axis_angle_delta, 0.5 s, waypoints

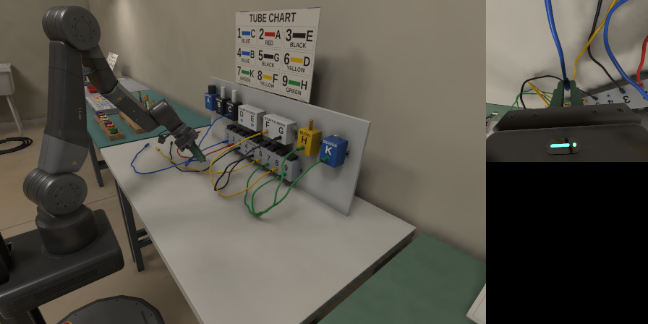R 536 39 960, 45 -35 -82, 62 79 0, 11. Base. Camera 106 -821 1422, 53 72 -45, 81 -59 1

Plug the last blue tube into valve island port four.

position: 12.9 1.0 -1.1; rotation: 0.02 -0.01 1.00 24.9; gripper: 0.0
base: 0.0 0.0 0.0
